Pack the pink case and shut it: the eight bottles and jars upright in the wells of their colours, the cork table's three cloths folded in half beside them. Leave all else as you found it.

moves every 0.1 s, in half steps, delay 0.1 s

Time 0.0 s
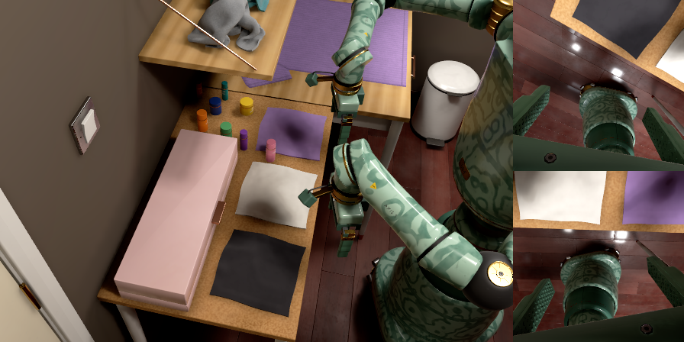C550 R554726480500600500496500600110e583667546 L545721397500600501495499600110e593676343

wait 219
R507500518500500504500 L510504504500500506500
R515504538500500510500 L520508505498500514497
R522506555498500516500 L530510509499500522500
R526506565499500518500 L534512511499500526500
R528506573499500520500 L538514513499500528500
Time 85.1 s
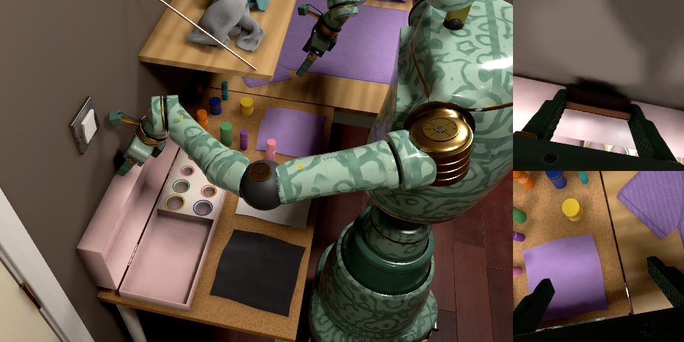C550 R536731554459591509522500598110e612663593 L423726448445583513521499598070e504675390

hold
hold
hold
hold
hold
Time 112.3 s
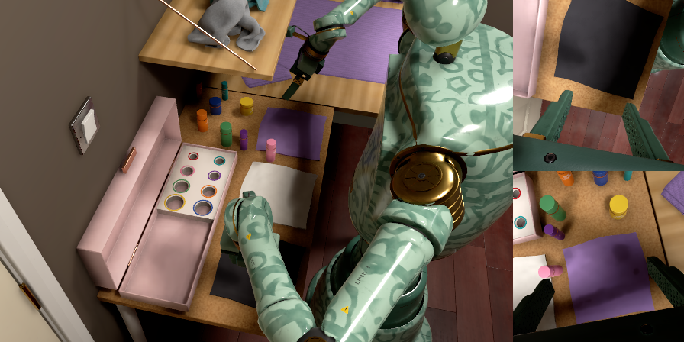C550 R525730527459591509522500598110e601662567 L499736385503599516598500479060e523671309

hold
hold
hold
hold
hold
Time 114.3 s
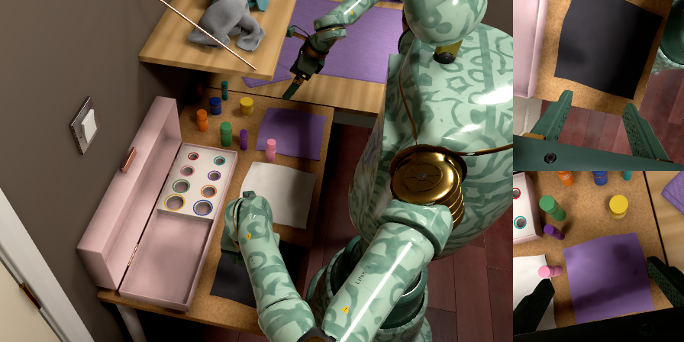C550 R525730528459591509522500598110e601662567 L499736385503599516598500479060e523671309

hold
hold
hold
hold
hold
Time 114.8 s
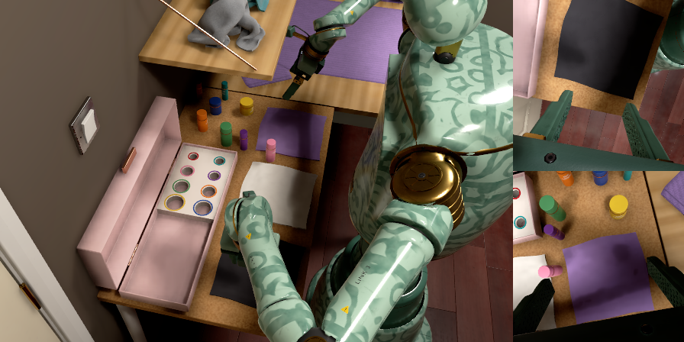C550 R525730528459591509522500598110e601662567 L499736385503599516598500479060e523671309

hold
hold
hold
hold
hold
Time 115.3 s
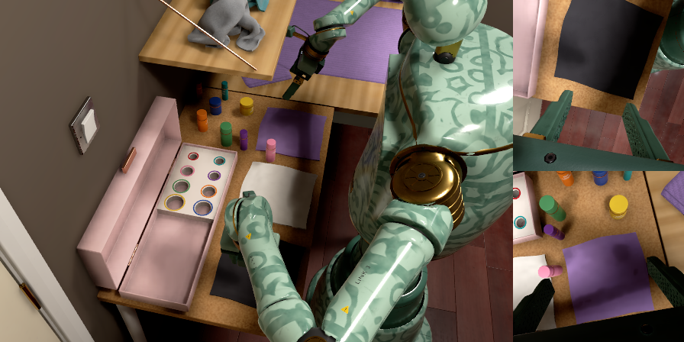C550 R525730528459591509522500598110e601662567 L499736385503599516598500479060e523671309

hold
hold
hold
hold
hold
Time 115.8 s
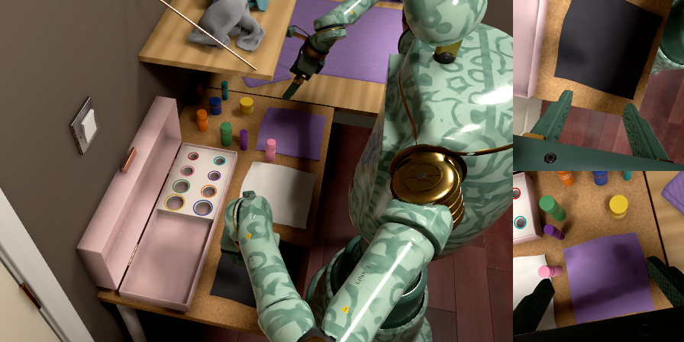C550 R525730528459591509522500598110e601662567 L499736385503599516598500479060e523671309

hold
hold
hold
hold
hold
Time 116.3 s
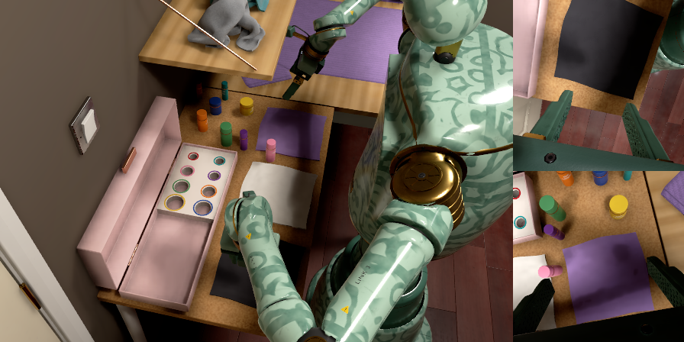C550 R525730528459591509522500598110e601662567 L499736385503599516598500479060e523671309

hold
hold
hold
hold
hold
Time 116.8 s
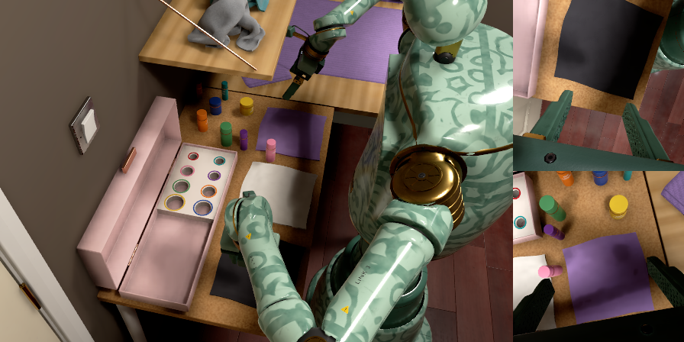C550 R525730528459591509522500598110e601662567 L499736385503599516598500479060e523671309

hold
hold
hold
hold
hold
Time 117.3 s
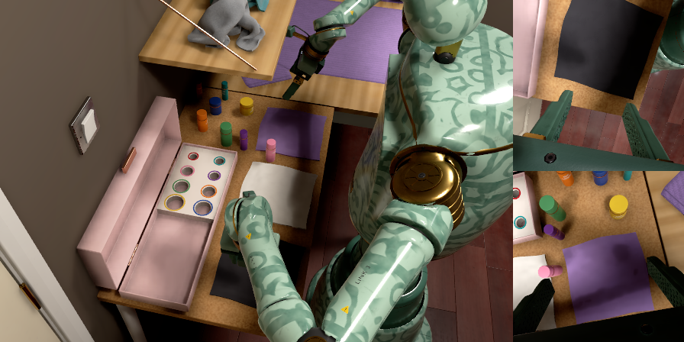C550 R525730528459591509522500598110e601662567 L499736385503599516598500479060e523671309

R499500498500500500493
R493510485501506502500
R490518474501510502488
R490518474501510502500
R492512480501508502500
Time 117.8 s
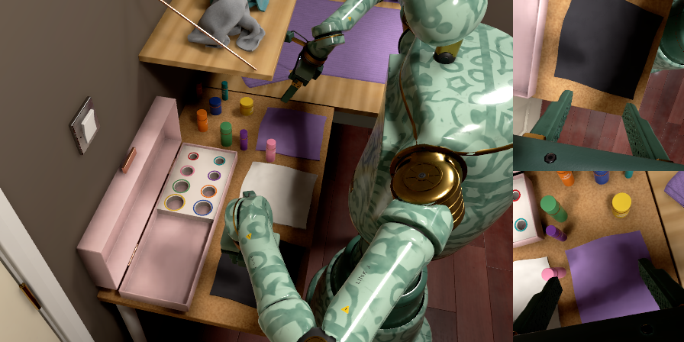C550 R523733524459590512527500596091e595665567 L499736385503599516598500479060e523671309

R492512475498506501500e462502499
R494512475498504501500e447474498
R493510483501504502500e438446496
R492508481500506500500e423432488
R495508489502506499486e414416479
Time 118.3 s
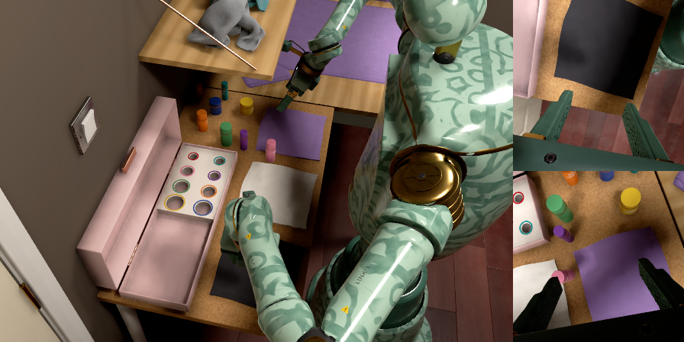C550 R521736518458590513532501595091e584661566 L499736385503599516598500479060e523671309

R499504503504506499500e437432480
R502500508e476470491
Re495494497
hold
hold
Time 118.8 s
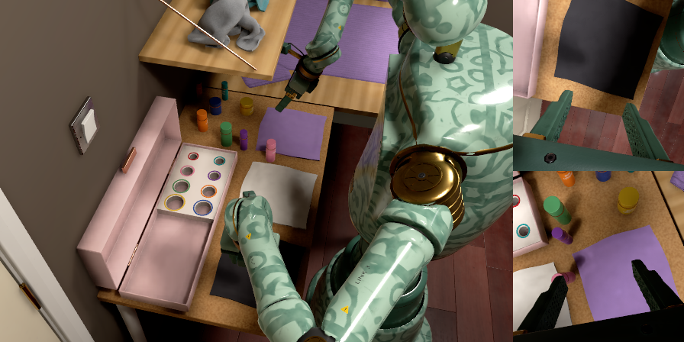C550 R521737518459590515535500594077e572648563 L499736385503599516598500479060e523671309

hold
hold
hold
hold
hold
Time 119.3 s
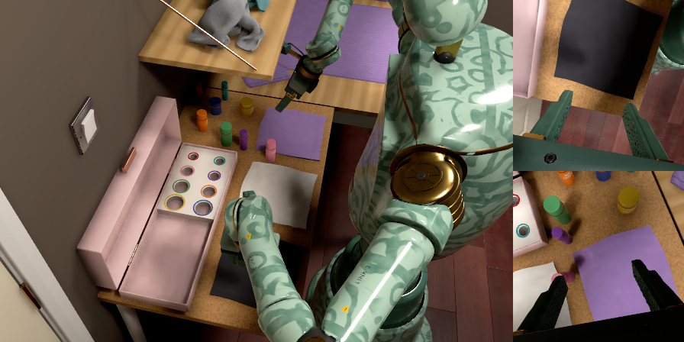C550 R521737518459590515535500594077e572648563 L499736385503599516598500479060e523671309

hold
hold
L500498500
Re505506503 Le499506498
Re509512503 Le499512496
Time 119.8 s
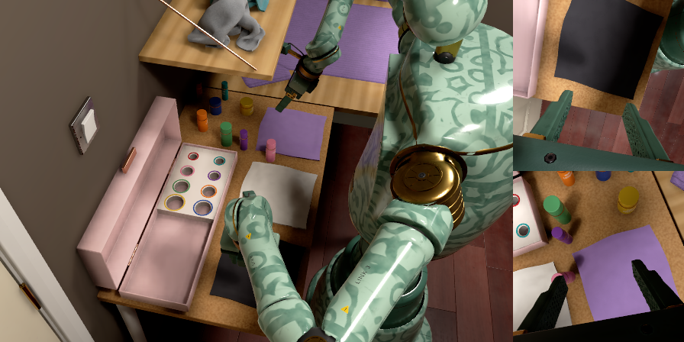C550 R521737518459590515535500594077e572649563 L499736385503599516598500479060e523671309

Re510514505 Le497514497
L500500500
L502500499
hold
hold
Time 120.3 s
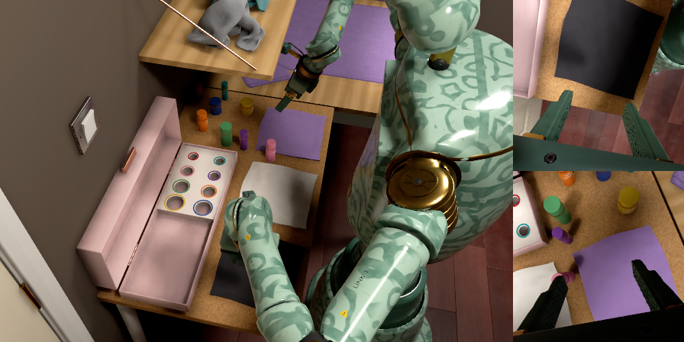C550 R521737518459590515535500594077e574650563 L499736385503599516598500479060e522673309

hold
hold
hold
hold
hold
hold
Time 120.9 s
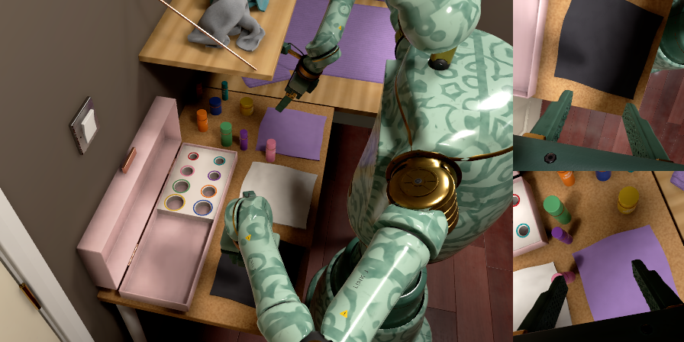C550 R521737518459590515535500594077e573650563 L499736385503599516598500479060e522673309

hold
hold
hold
hold
hold
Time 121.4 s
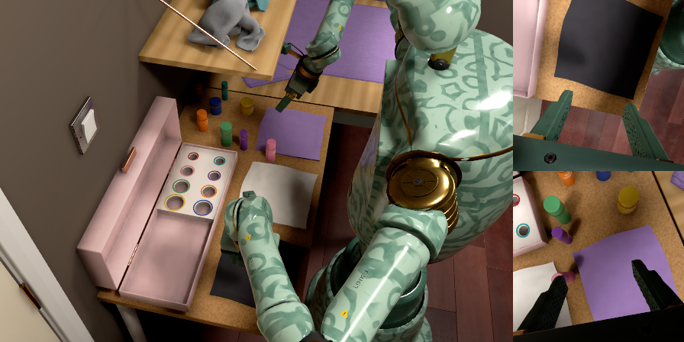C550 R521737518459590515535500594077e573650563 L499736385503599516598500479060e522673309

hold
hold
hold
hold
hold
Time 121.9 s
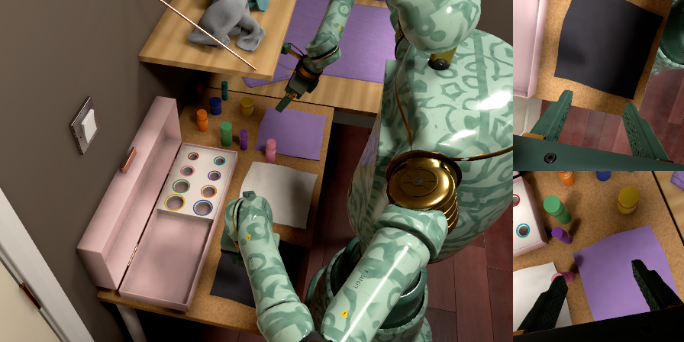C550 R521737518459590515535500594077e573650563 L499736385503599516598500479060e522673309

hold
hold
hold
hold
hold
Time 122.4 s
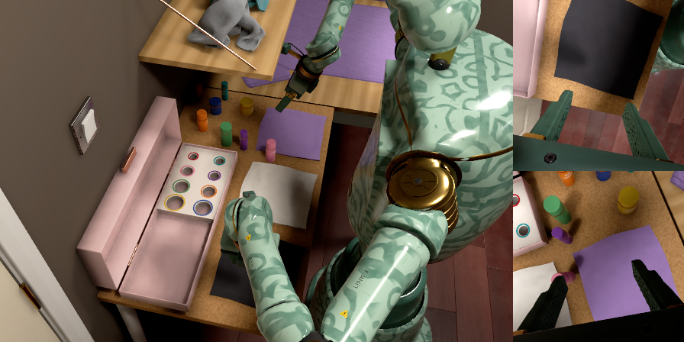C550 R521737518459590515535500594077e573650563 L499736385503599516598500479060e522673309

hold
hold
hold
hold
hold
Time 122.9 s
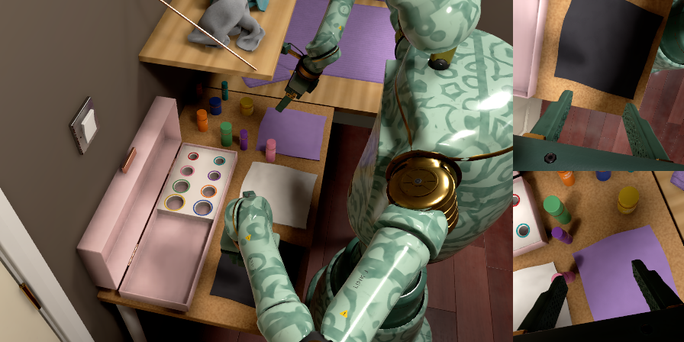C550 R521737518459590515535500594077e573650563 L499736385503599516598500479060e522673309

hold
hold
hold
hold
hold
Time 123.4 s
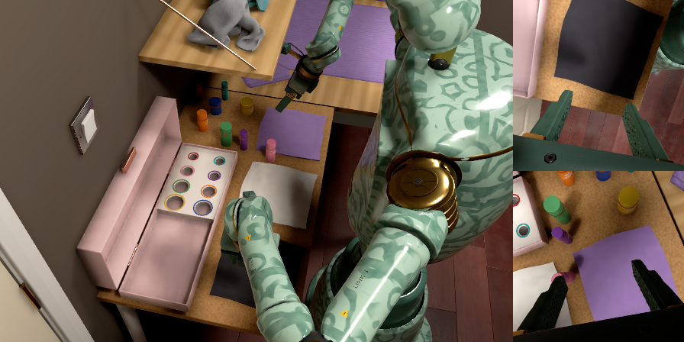C550 R521737518459590515535500594077e573650563 L499736385503599516598500479060e522673309

hold
hold
hold
hold
hold
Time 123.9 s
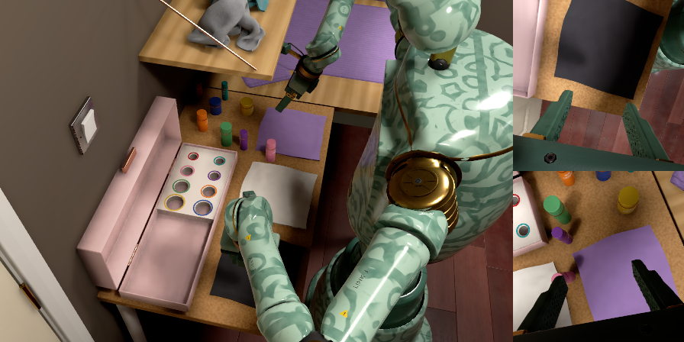C550 R521737518459590515535500594077e573650563 L499736385503599516598500479060e522673309

hold
hold
hold
hold
hold
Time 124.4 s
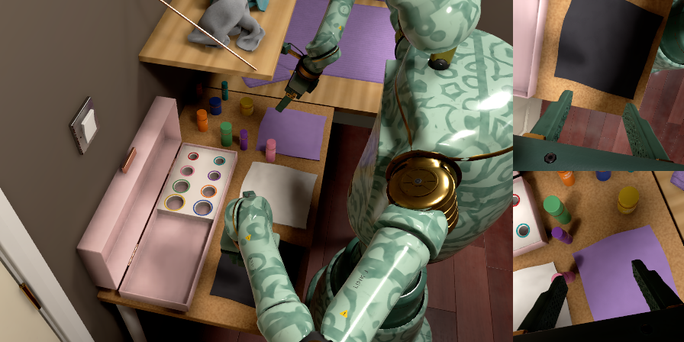C550 R521737518459590515535500594077e573650563 L499736385503599516598500479060e522673309

hold
hold
hold
hold
hold
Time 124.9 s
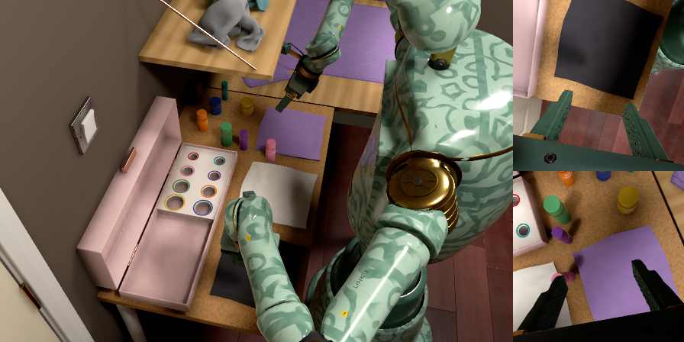C550 R521737518459590515535500594077e573650563 L499736385503599516598500479060e522673309

hold
hold
hold
R515506514500498500479e535520512
R528512529e574540521
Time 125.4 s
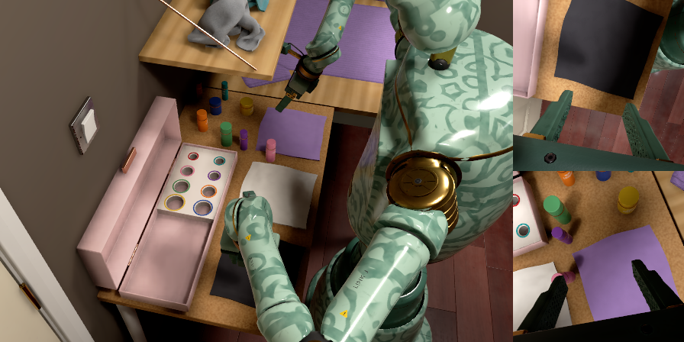C550 R521737518459590515535500594077e573650563 L499736385503599516598500479060e522673309

R541518546500496500500e612554524
R548518554499494498500e640564513
R558520557500492500500
R562524556501494502500
R561526556501494502500e637542464
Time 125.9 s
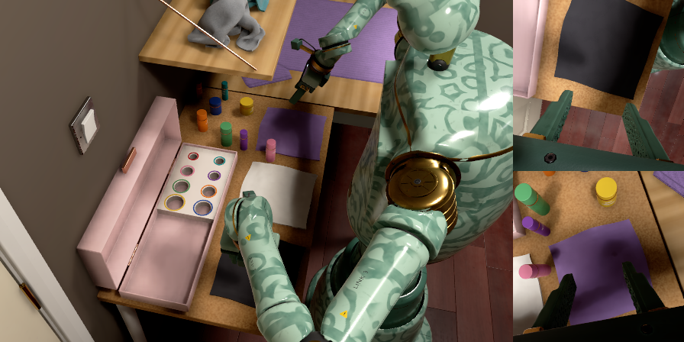C550 R532742530459590513530500595056e605665567 L499736385503599516598500479060e522674309

R560526559500494500500e610510462
R558524559500494500500e589488464
R555522556500494500500e566472471 Le500500500
R549520550500494500500e542464479
R541518544500496500500e526462488
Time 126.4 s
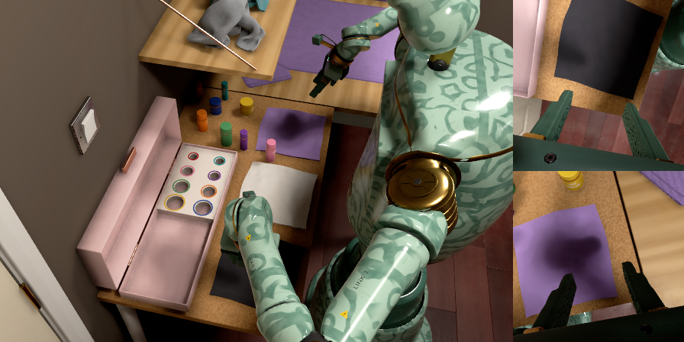C550 R548749545457590510524500597056e633667557 L499736385503599516598500479060e522674309

R532514534500496500500e513466494
R525510526e501474497
R515504514
hold
hold
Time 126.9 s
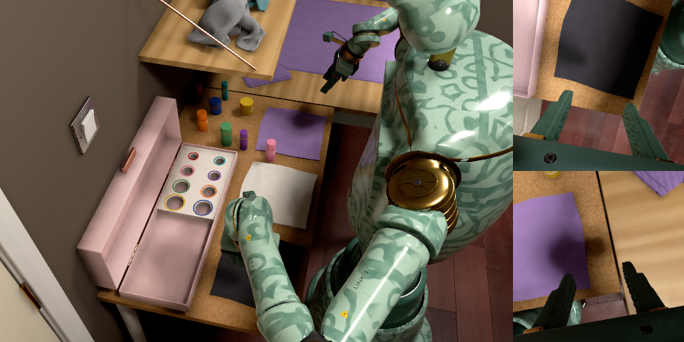C550 R556752553457590509521500598056e637660555 L499736385503599516598500479060e522674309

hold
hold
hold
hold
hold
hold
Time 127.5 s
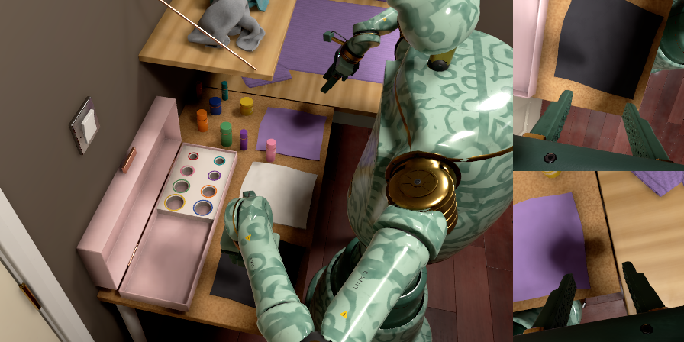C550 R556752553457590509521500598056e637660555 L499736385503599516598500479060e522674309

hold
hold
hold
hold
hold
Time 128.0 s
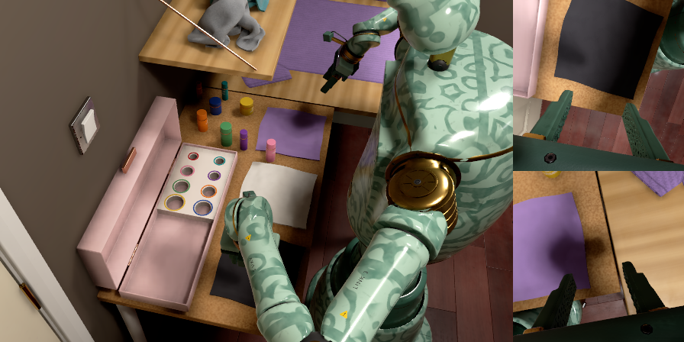C550 R556752553457590509521500598056e637660555 L499736385503599516598500479060e522674309

hold
hold
hold
hold
hold
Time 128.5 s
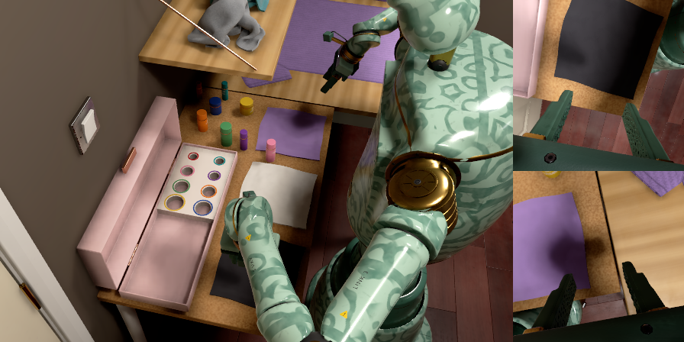C550 R556752553457590509521500598056e637660555 L499736385503599516598500479060e522674309

hold
hold
hold
hold
hold
